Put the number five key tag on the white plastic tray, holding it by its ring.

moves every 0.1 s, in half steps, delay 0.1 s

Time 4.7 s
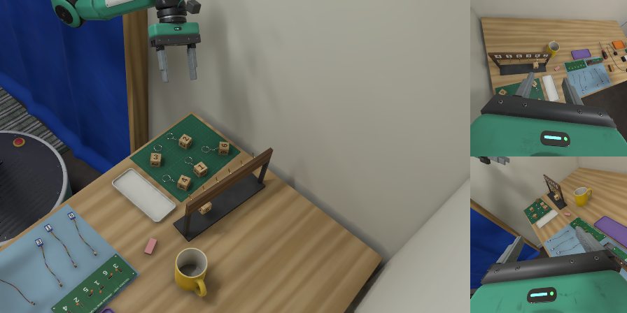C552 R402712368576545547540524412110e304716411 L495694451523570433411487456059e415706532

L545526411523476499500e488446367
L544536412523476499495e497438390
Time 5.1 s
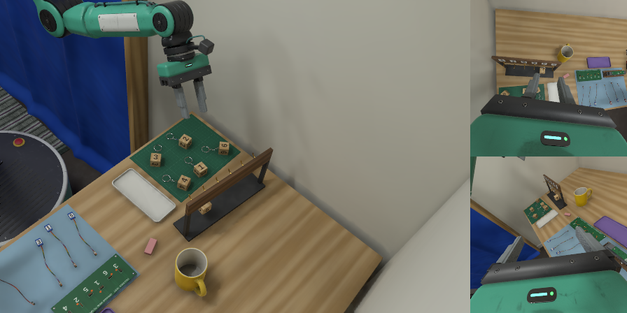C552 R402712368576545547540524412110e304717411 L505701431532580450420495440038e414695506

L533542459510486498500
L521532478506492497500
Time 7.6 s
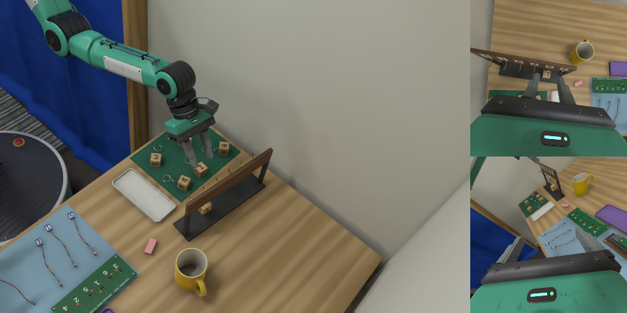C552 R402734368576545547540524412110e303735412 L512732423537583458426500433038e417705499

R499536501e504540496 L499536504e504536498
R500538503e503540497 L499538504e504538498
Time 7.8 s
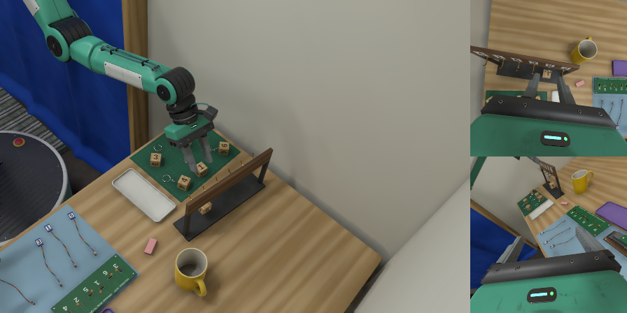C552 R402738368576545547540524412110e304740412 L512736423537583458426500433038e417709499

R500540503e504540498 L497540503e504536498
R500536503e504538498 L499536501e504534498
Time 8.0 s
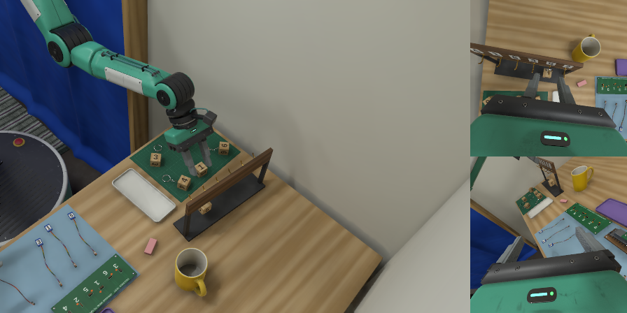C552 R402743368576545547540524412110e304744412 L512741423537583458426500433038e417714499

R497528503e505538494 L500528503e506532497
R497514503e505526494 L500514503e506520497
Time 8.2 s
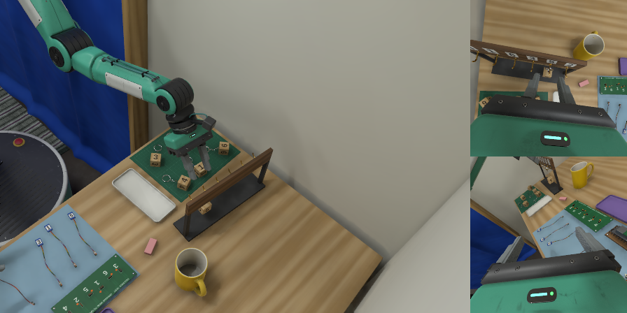C552 R402747368576545547540524412110e304749412 L512745423537583458426500433038e417718499

hold
R500496503
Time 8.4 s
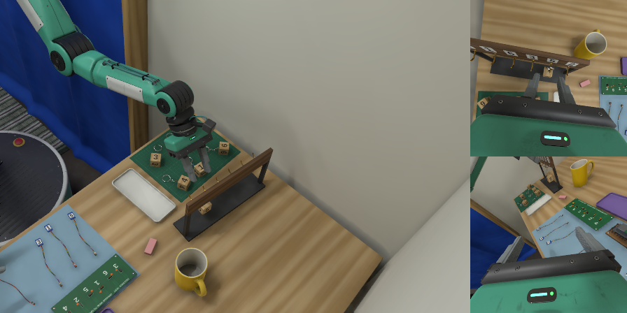C552 R402748368576545547540524412110e304752411 L512746423537583458426500433038e418722499

hold
hold
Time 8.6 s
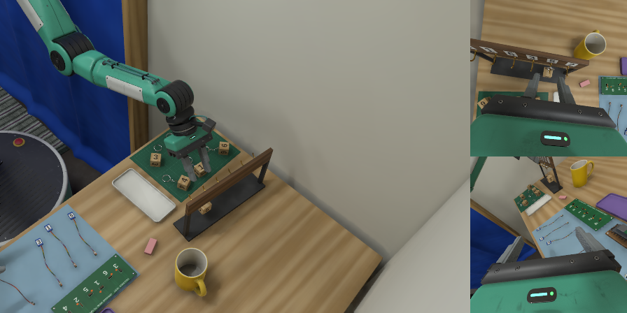C552 R402748368576545547540524412110e304752411 L512746423537583458426500433038e418721499

hold
L501508499
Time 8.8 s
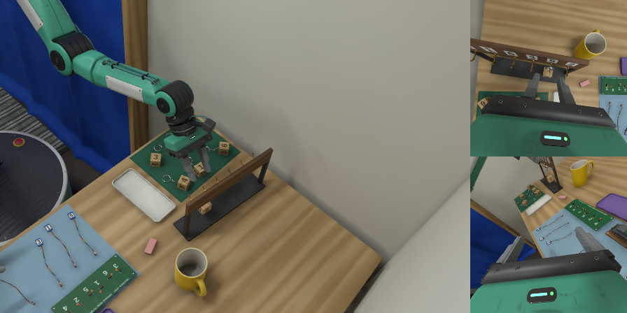C552 R402748368576545547540524412110e304752411 L512746423537583458426500433038e418721499

L504520493
L510530487
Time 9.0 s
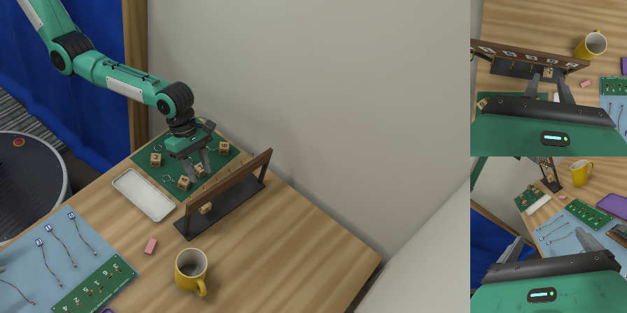C552 R402748368576545547540524412110e304752411 L512747422537583458426500433038e418721499

L512534484
L514534485
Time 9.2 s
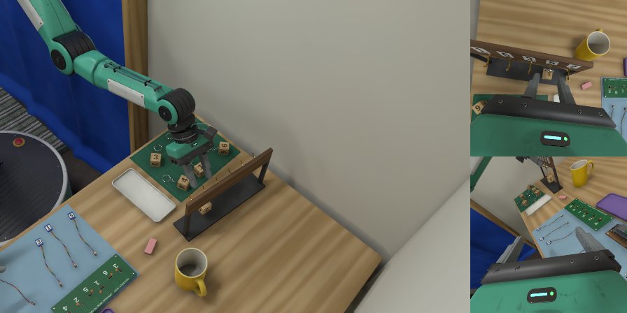C552 R402748368576545547540524412110e304752411 L514751420537583458426500433038e419720498

L512532487
L511524491
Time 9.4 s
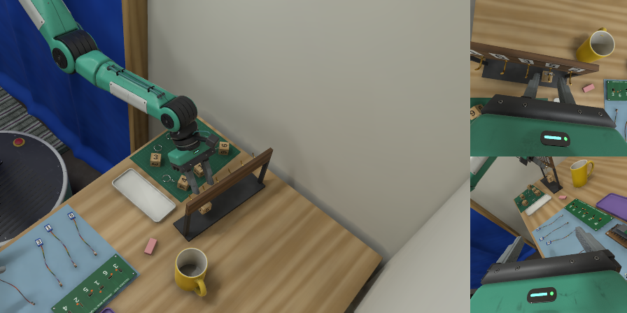C552 R402748368576545547540524412110e304752411 L515755418537583458426500433038e420718497

L507518496
L504508498
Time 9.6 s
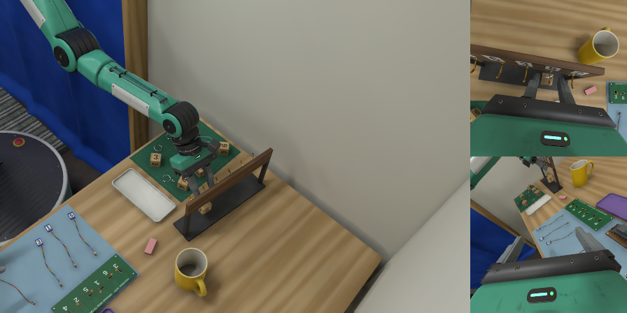C552 R402748368576545547540524412110e304752411 L516758417537583458426500433038e421715497

hold
hold
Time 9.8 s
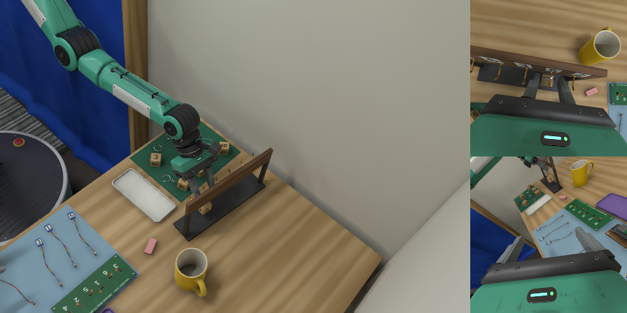C552 R402748368576545547540524412110e304752411 L517759416537583458426500433038e422714496

L497496503500500500462
hold
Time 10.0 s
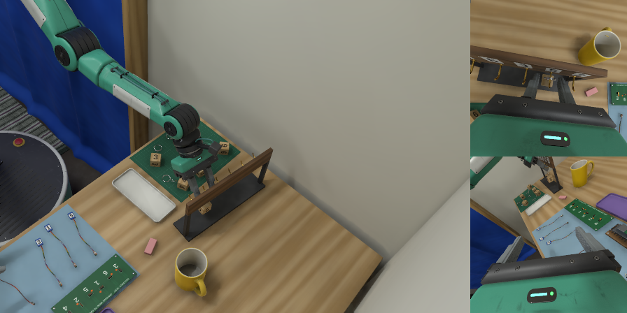C552 R402748368576545547540524412110e304752411 L517759416537583458426500433036e422714496

L497498503
hold
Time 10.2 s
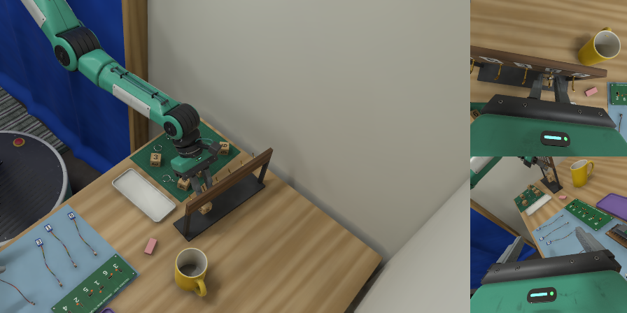C552 R402748368576545547540524412110e304752411 L517759416537583458426500433023e422714496

hold
hold
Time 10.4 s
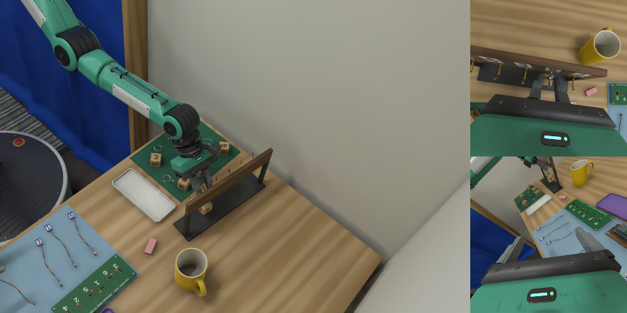C552 R402748368576545547540524412110e304752411 L517759416537583458426500433023e422714496

hold
L495490509
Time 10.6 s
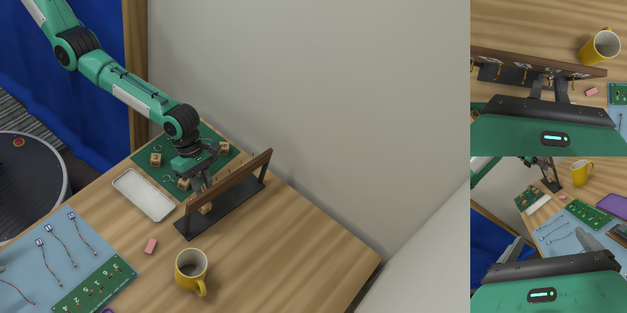C552 R402748368576545547540524412110e304752411 L517759416537583458426500433023e422714496

L490484513
L485480516
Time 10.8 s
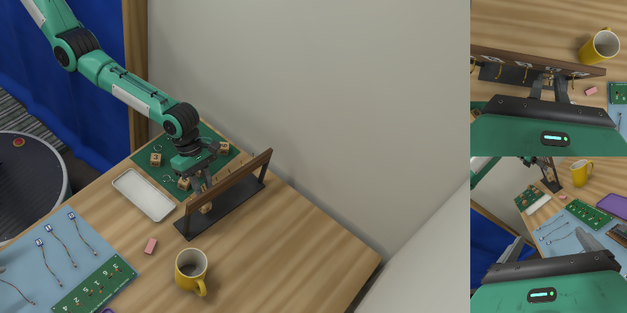C552 R402748368576545547540524412110e304752411 L516758417537583458426500433023e422715497

L484476517
L481478520
